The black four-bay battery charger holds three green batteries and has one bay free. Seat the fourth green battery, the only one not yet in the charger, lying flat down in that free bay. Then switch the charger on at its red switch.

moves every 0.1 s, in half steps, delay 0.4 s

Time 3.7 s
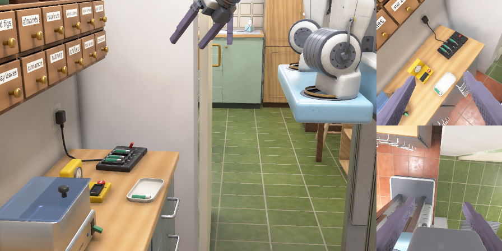C517 R534549656500600500512500599080e591457619 L496537545446573542577523559080e596459529

hold
R500504500 L500504500
R500512500e500512500 L500512500e500512500
R500524500e500526500 L500526500e500526500
R500538500e502542498 L500540500e502542500
R500550500e500550500 L500550500e500550500
R500562500e498552502 L500562500e496552500
R500564500e496552503 L500564500e494552499
R500560500e498552502 L500560500e496552500
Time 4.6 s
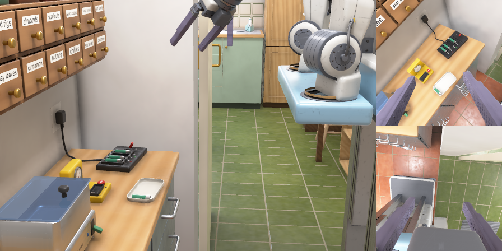C517 R534551656500600500512500599080e590459619 L496539545446573542577523559080e595460529

R500554500e500552500 L500554500e500552500
R500552500e500552500 L500552500e500552500
R500550500e500552500 L500548500e502552500
R500550500e500552500 L500550500e502552500
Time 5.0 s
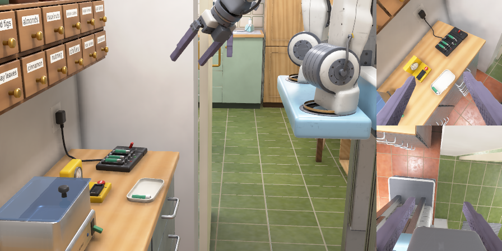C517 R534561656500600500512500599080e590468619 L496549545446573542577523559080e595469529

R500550500e500552500 L500550500e502552500
R500552500e500552500 L500552500e500552500
R500552500e500552500 L500552500e500552500
R500552500e500552500 L500552500e500552500
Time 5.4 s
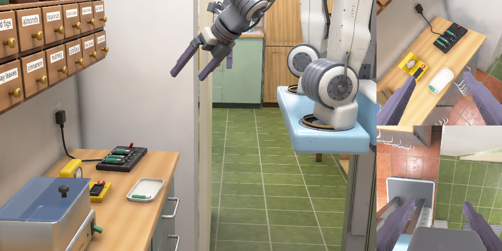C517 R534570656500600500512500599080e590477619 L496558545446573542577523559080e595478529

R500552500e500552500 L500552500e500552500
R500550500e502552498 L500550498e502552500
R500550500e502552498 L500550498e502552500
R500548500e502552498 L500548500e502554500
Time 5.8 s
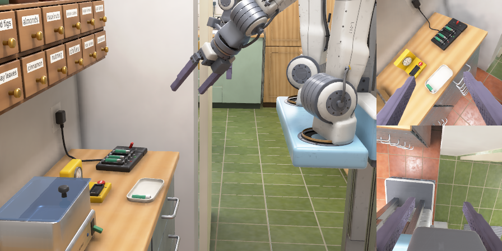C517 R534579656500600500512500599080e590486619 L496567546446573542577523559080e595487529

R500540500e504552497 L500542500e506554501
R500530500e504542497 L500530500e508544501
hold
hold
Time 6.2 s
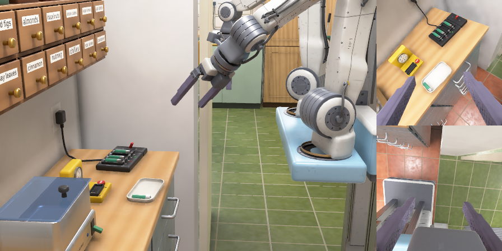C517 R534588656500600500512500599080e590495619 L496576545446573542577523559080e595496529

hold
hold
hold
L489520495502494496500
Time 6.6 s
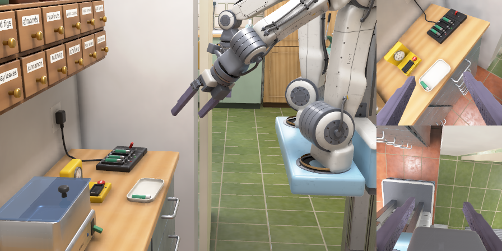C517 R534594656500600500512500599080e591502619 L496582545446573542577523559080e596504529

L473540487505486493500
L452570476509474489500
L440590467512462485460
L434608460512452483460
L437614458512446481460
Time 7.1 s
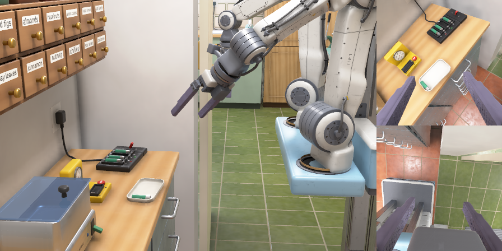C517 R534594656500600500512500599080e590502619 L495582545446573542577523560080e595504529

L448610460512444481486
L460602463510446481500
L471586470510450483500
L478572479508454487500
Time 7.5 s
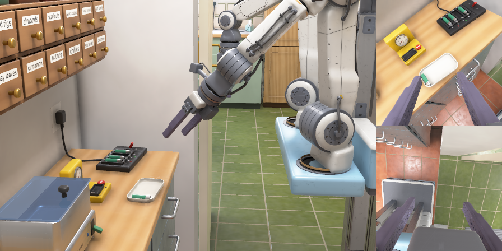C517 R534594656500600500512500599080e590502619 L486596540445575536565512575044e578502526

L483552488507462491500
L487536494505470493500
L490518497
hold
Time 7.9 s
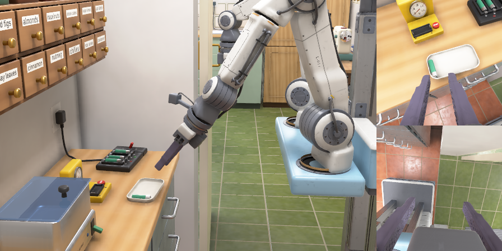C517 R534594656500600500512500599080e590502619 L478614534444580523539500592030e558505524

L498500500
hold
hold
L486506502500500500489
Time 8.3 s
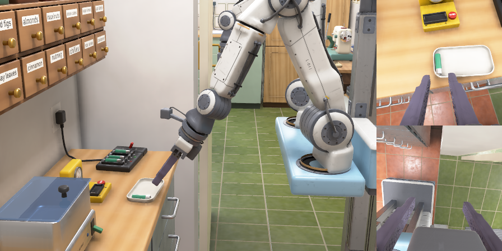C517 R534594656500600500512500599080e590502619 L475622533445582515521496598030e550508525

L471516507
L456528511
L450534514
L452538512
L463540510
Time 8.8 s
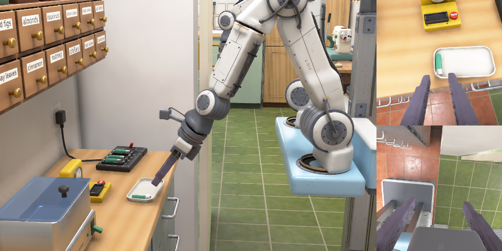C517 R534594656500600500512500599080e590502619 L475622533444582515520496598024e550508525

L477534505
L488526503
L494516501
hold
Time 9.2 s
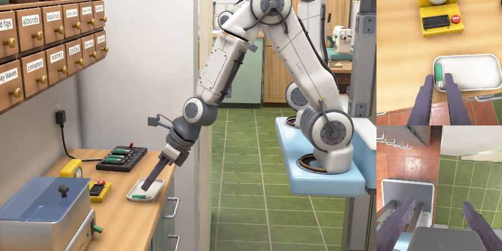C517 R534594656500600500512500599080e590502619 L467627535445582515520496598019e540512526

hold
hold
L500500500500502500492
hold
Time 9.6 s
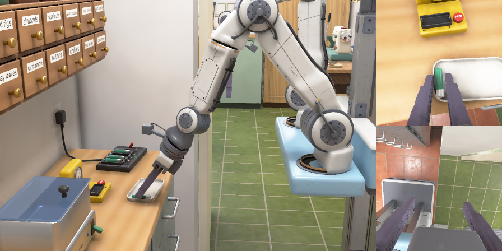C517 R534594656500600500512500599080e590502619 L464633535445582515520496598019e534516526

hold
hold
L500498500
L500488500
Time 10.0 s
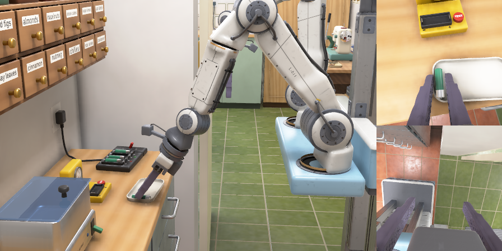C517 R534594656500600500512500599080e590502619 L464633535444582515520496598019e534516526

L500474504
L493456527
L487446557498500500500
L479448590496500500500
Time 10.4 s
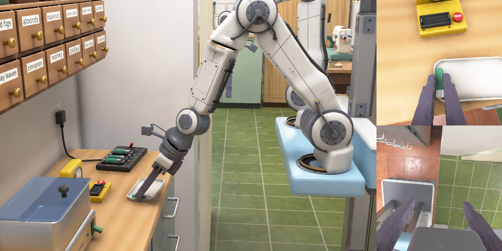C517 R534594656500600500512500599080e590502619 L464633535445582515521496598012e534516526

L474458614
L472470630494502497500
L476480634494502497500
L478484636
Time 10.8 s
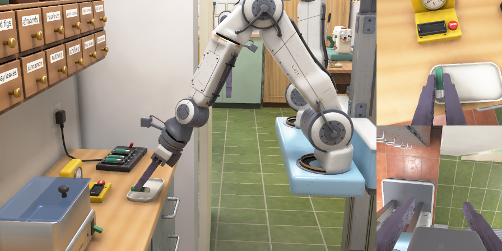C517 R534594656500600500512500599080e590502619 L463627539445582515521496598012e539513528

L480488637502502500500
L480490637504502502500
L482492635
L484494633500502502500
